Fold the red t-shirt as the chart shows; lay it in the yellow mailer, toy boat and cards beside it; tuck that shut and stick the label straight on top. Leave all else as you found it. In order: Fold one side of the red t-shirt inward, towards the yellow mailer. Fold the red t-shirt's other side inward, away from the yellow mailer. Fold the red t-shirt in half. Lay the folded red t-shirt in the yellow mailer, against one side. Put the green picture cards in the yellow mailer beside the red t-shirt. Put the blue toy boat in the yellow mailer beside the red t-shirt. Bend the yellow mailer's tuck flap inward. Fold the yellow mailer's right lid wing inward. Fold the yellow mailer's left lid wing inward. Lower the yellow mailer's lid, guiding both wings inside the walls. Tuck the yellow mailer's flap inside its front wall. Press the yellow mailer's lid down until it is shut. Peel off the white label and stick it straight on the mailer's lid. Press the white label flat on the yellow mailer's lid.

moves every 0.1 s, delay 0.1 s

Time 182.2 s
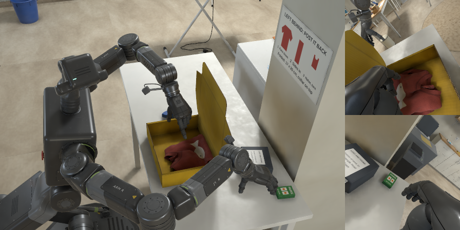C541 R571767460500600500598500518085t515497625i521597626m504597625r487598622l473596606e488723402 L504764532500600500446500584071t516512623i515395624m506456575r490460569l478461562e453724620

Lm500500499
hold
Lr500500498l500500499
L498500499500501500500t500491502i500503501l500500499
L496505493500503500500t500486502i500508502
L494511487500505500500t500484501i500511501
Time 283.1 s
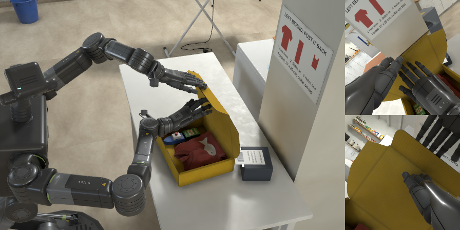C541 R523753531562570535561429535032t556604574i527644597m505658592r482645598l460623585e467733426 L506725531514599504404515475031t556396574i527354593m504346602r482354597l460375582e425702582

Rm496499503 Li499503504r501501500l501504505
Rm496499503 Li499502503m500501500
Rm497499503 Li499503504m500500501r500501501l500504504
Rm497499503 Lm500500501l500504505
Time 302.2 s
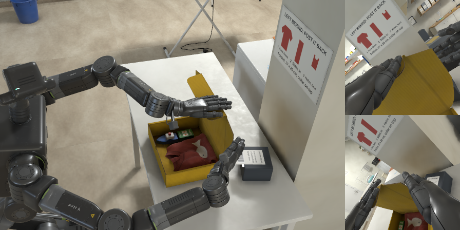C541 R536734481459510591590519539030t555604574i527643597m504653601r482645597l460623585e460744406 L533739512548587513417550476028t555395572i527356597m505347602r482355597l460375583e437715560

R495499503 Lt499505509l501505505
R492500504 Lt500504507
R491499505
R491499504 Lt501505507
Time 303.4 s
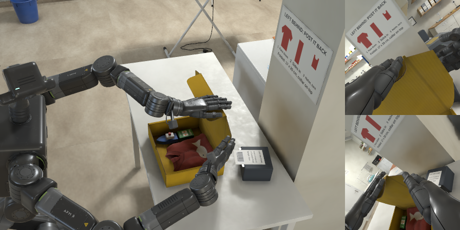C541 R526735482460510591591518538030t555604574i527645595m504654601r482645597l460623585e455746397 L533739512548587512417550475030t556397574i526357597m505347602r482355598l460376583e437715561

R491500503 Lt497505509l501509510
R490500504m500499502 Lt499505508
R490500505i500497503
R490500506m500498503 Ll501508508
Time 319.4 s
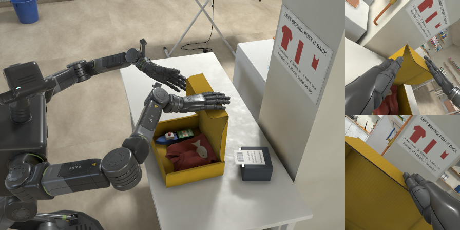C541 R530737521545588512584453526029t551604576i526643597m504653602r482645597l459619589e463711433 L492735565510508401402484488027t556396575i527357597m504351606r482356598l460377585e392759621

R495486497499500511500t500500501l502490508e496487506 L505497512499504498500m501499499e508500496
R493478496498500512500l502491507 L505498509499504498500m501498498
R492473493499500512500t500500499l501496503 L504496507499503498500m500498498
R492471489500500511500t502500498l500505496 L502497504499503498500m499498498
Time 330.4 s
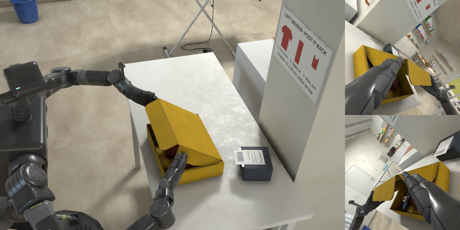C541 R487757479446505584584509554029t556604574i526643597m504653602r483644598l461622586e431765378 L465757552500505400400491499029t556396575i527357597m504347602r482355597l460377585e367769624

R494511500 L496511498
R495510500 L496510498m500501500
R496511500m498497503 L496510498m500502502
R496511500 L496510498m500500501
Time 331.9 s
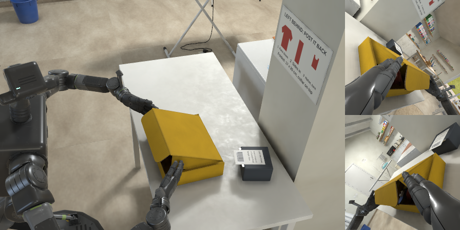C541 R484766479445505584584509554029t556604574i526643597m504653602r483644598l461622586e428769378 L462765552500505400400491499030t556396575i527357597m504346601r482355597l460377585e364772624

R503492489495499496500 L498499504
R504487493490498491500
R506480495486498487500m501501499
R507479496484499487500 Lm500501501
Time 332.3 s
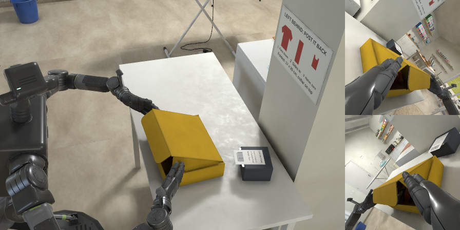C541 R486763475445517582583507555029t556604574i526643597m503652603r483644598l461622586e430766377 L462765553500505400400491500029t556396575i527357597m504348604r482355597l460377585e363772624

R507478498484499487500 L499499500
R508480501484499486500 Lm499500500
R509485506484499487500 Lm500500499
R510488510484498487500 L499499500m500499499
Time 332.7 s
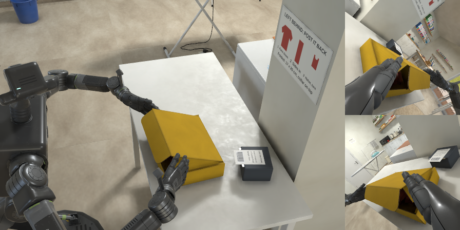C541 R490756474450544574584504554029t556604574i526643597m504653602r483644598l461622586e436759379 L462765553500505400400491500029t556396575i527357597m504348604r482355597l460377585e363772624

R511490514484498487500
R513491516484498487500 Lm500499499
R514493518484498487500
R514494520484498487500
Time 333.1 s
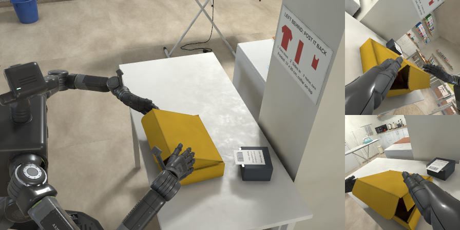C541 R495754479457567561583502556029t556604574i526643597m504653602r483644598l461622586e446754387 L462765553499505400400490500029t556396575i527357597m504347603r482355597l460377585e363772624

R514496520484498487500
R515498521484498487500
R519506525485497488500e522487531
R524513531487496490500e523490537
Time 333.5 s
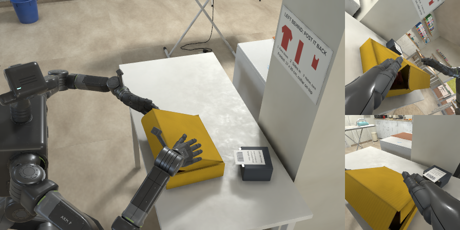C541 R502754487469585543581501558029t556604574i526643597m504653602r483644598l461622586e456749399 L462765553499505400400490500029t556396575i527357597m504347602r482355597l460377585e363772624

R527519533489496492500e521494540
R527522533490496493500
R526524532490496493500
R524525531490496492500
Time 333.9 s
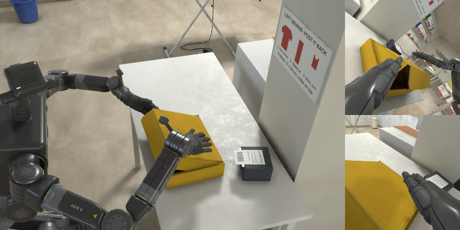C541 R513762499476593526578503563029t556604574i526643597m504653602r483644598l461622586e463747415 L462765553499505400400490500029t556396575i527357597m504347602r482355597l460377585e363772624

R519522525492498493500
R514520518495500495500
R509519512498501497500
R507520510500501498500
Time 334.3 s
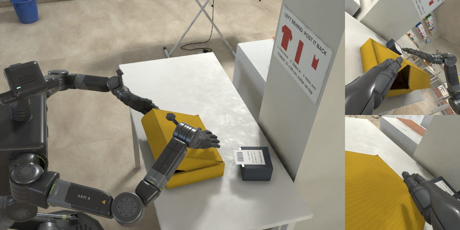C541 R521771508482597516577503564029t556604574i526643597m504653602r483644598l461622586e466748425 L462766553499505400400490500029t556396575i527357597m504347602r482355597l460377585e363772624

R507520510500501498500
R507518510500502498500
R504511506
hold
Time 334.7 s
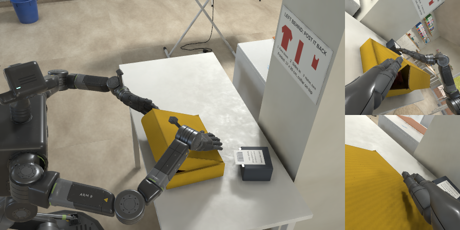C541 R524779513485597516578502563029t556604574i526643597m504653602r483644598l461622586e466751429 L462766553499505400400490500029t556396575i527357597m504347602r482355597l460377585e363772624

hold
hold
R499499499 L499499499
hold
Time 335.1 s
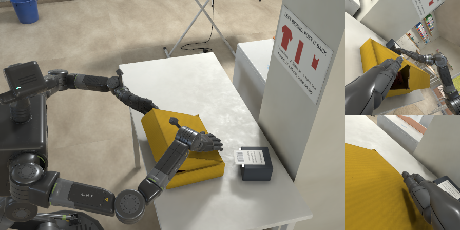C541 R524780513485598516578502563029t556604574i526643597m504653602r483644598l461622586e466751429 L462765553499505400400490500029t556396575i527357597m504347602r482355597l460377585e363772624

hold
hold
hold
R500499498
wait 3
R499500499 L497495503
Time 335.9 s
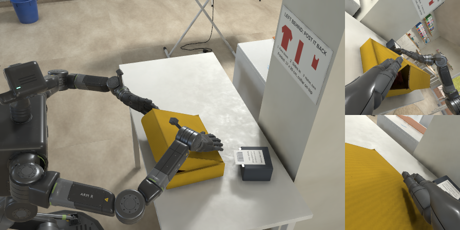C541 R524780513485598516578502563029t556604574i526643597m504653602r483644598l461622586e466751428 L462766553499505400400490500029t556396575i527357597m504347602r482355597l460377585e363772624

R498502500 L494492507501500500500
R498503500 L491490506506500499500
R499502500 L490490502512500497500
R499501499 L488489497517500496500
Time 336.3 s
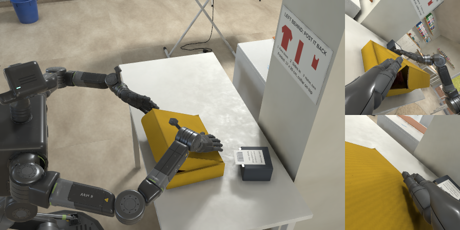C541 R524781513485598516578502563029t556604574i526643597m504653602r483644598l461622586e466752428 L459763555499512401400492500029t556396575i527357597m504347602r482355597l460377585e361767626

R499501499 L485489494519500496500
R499501499 L482489492520500497500
R499501499 L481488490520500497500
R499501499 L482489489520500496500
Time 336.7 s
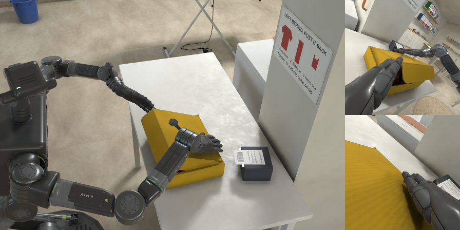C541 R524782513485598516578502563029t556604574i526643597m504653602r483644598l461622586e466753428 L453760553501538407400497498029t556396575i527357597m504347602r482355597l460377585e357755629

R500501499 L484490487520501496500
R500501499 L488492486519503496500
R499501499 L491494484519504496500
R499501499 L493495482518505495500
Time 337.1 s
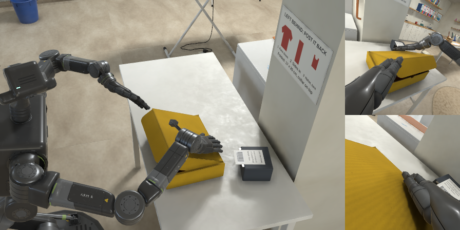C541 R524783513485598516578502563029t556604574i526643597m504653602r483644598l461622586e466753429 L448758549501561421400503501029t556396575i527357597m504347602r482355597l460377585e360751630

R499501499 L494495479518506495500
L494496477518506496500
R499500499 L495497475519506496500
R500500499 L496498475519506495500
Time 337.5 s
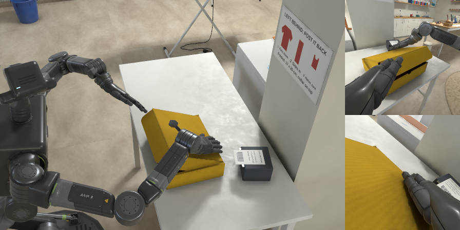C541 R524783513485598516578502563029t556604574i526643597m504653602r483644598l461622586e466753428 L446758542500576435401507509029t556396575i527357597m504347602r482355598l460377585e369752629

R500501499 L497498475519507495500
L498499475519506496500
R499500499 L500501475518504496500
R499500499 L504504474518501495500
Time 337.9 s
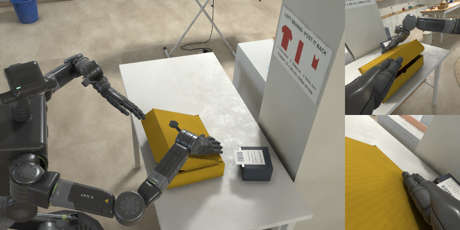C541 R524784513485598516578502563029t556604574i526643597m504653602r483644598l461622586e466754428 L445758532501592460402510520029t556396575i527357597m504347602r482355598l460377585e393751623

L508507473518499495500e554486472
R499500499e501498499 L512508473517497495500e552484467
R499500499i501501500 L514509474516497495500
R499500499i501501500 L514509474516497495500
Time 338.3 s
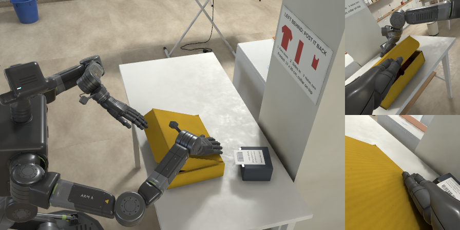C541 R524784513485597516578501563030t556604574i526644596m504653602r483644598l461622586e466753428 L450762523508598482403512520029t556396575i527357597m504347602r482355598l460377585e413745610

R498501500i500500501 L513509476515497495500
Ri500499501 L508506484510498496500
hold
L499500500501500499500
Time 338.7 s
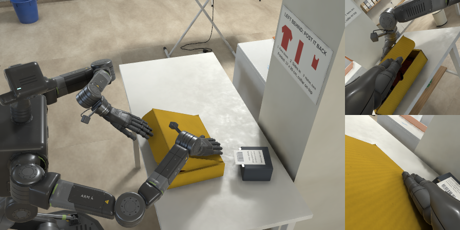C541 R524785512485597517578501563030t556604574i527645596m504653602r483644598l461622586e466753428 L454765517513599497403514519029t556396575i527357597m504347602r482355598l460377585e424742599

hold
Ri500498502
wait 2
Ri500498503
hold
L499499501
hold
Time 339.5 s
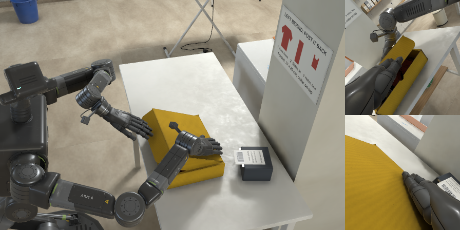C541 R524785513485597517578501563030t556604574i527644596m504653602r483644598l461622586e466753428 L454765517514599497403514519029t556396575i527357597m504347602r482355598l460377585e424742599

Ri500498502 L499499501
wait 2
Ri500497503
R499500500 L499500500
R499502500
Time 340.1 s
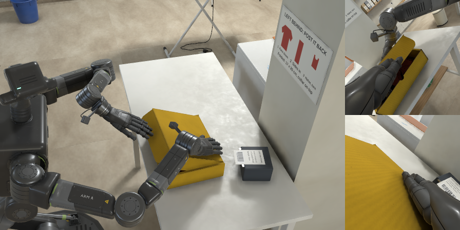C541 R524785513485597517578501562029t556604574i527644596m504653602r483644598l461622586e466754428 L454765517514599497403514519029t556396575i527357597m504347602r482355598l460377585e423742600

R498503500 L499501500
R498504500 L499501500
R498505500i500497504 L499502500
R498505500
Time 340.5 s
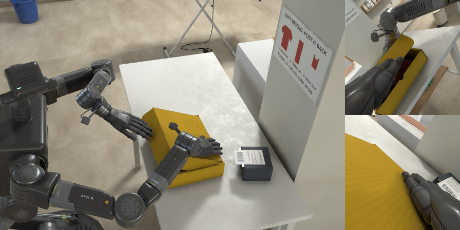C541 R524786513486597517578500562030t556604574i527645595m504653602r483644598l460622585e466754427 L454766517514599497403514519029t556396575i527357597m504347602r482355598l460377585e423743600

R498505499i500496505 L499501500
hold
Rt499500501
Ri500495505l499500500
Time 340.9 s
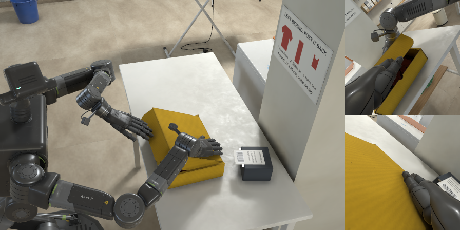C541 R524786513486597518578500562030t556604574i527644595m504653602r483644598l460623585e466755427 L454766517514599497403514519029t556396575i527357597m504347602r482355598l460377585e423743600

Ri500495506
Rt500499502i500495506
Ri500494506
Ri500495506
Rt498500501i500495506
Ri499494506
Rt499499501i499495505
Rt499499501 L500501500
Ri499494506l501500500 L501504501
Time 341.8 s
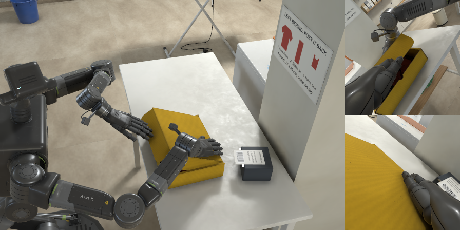C541 R524786513486597518578500562030t556604574i527644596m504653602r483644598l460623585e466755427 L454767517514599497403514519029t556396575i527357597m504347602r482355598l460377585e423743600

Rt501499502 L501506501
Rt502499502 L501506501
Rt501499501i499494507 L501506501
Rt498500501i499493507 L502506501
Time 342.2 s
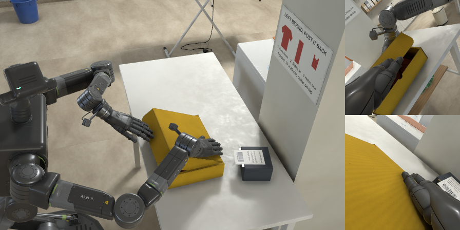C541 R524786513486597518578500562030t556603575i527644596m504653602r483644598l461623585e466755427 L455769518514599497403514519030t556396575i527357597m505346601r482355597l460377585e422745600

L503506501
Rt498500501i499494507 L503506501m499501501
Ri499493508 L503506501
Ri499493508 L503506501
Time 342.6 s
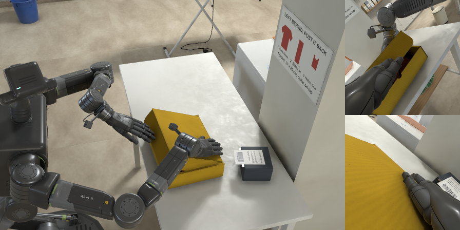C541 R524786513486597518578500562030t555604575i527644596m504653602r483644598l461623585e466755427 L456771518515599497403515519030t556396575i527357597m505346601r482355597l460377585e422747601

Rt498501501 L504506501
L504506501m499501501
L504506501
Rt499500500 L505505502
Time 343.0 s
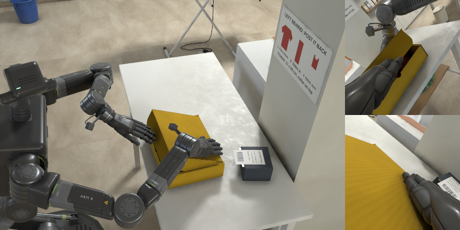C541 R524786513486597518578499562030t554604575i526644596m504653602r483644598l461623585e466755427 L457773518515599497403515519029t556396575i527357597m504347602r483355597l460377585e421748601

Rt501500500 L505505502m500499500
Ri500492508 L505506502500500502500
Rt501500499 L505506501
Rt501500499 L506505501m500500499
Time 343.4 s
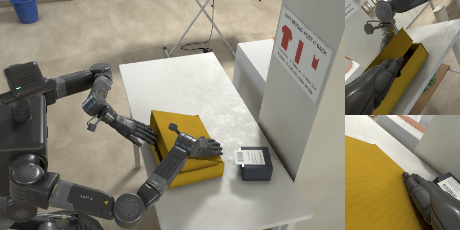C541 R524786513486597518578500562030t555604575i527644596m504653602r483644598l461623585e465755427 L459776519515599497403515519030t556396575i527357597m504346602r484355597l460377585e420750602

Ri500492509 L504503501m500499498
Lr497500500
Lm500499498
Lm500498497r496499500
hold
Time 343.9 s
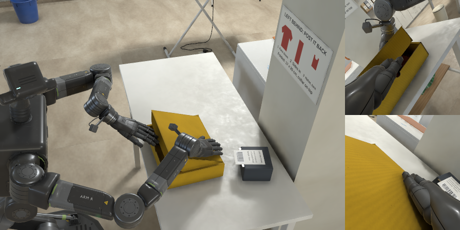C541 R524786513486597518578499562030t555604574i527644596m504653602r483644598l461623585e466755427 L460776519515599497403515519028t556396575i527357597m504349605r484356598l460377585e420750602

Ri500491509 Lr496499499
Lm500497497r495499498
hold
Ri499491509 Lm500497496
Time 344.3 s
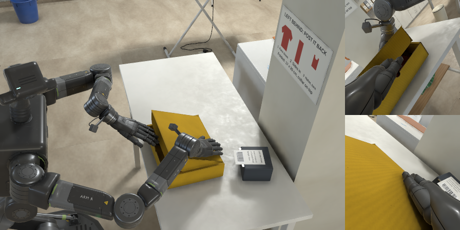C541 R524786513486597518578499562030t555604574i527644596m504653602r483644598l461623585e466755427 L460776519515599497403515519029t556396575i527357597m504347603r483355598l460377585e420750602

L501500501m500498497
L501501501m500499499
L500504501m500501500r495500499
L500507500
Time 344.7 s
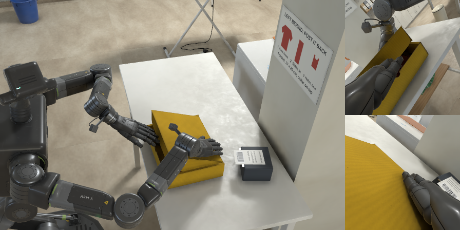C541 R524786513486597518578499562030t555604574i527644596m504653602r483644598l461623585e466755427 L460777519515599498403515519030t556396575i527357597m504346601r483355597l460377585e420751602

L499509500
Ri499491509 L499508500
L499508500
L499507500r498499500
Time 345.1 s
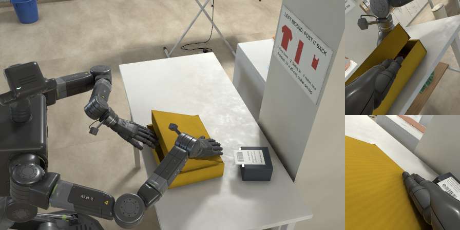C541 R524786513486597518578499562029t555604574i527644597m504653602r483644598l461623585e466755427 L459780519514599498403515519029t556396575i527357597m504347602r480355597l460377585e420753602

L498508500
L499508500r499500501
Ri500491509 L499508500r500500499e498502502
L499507500r500500499
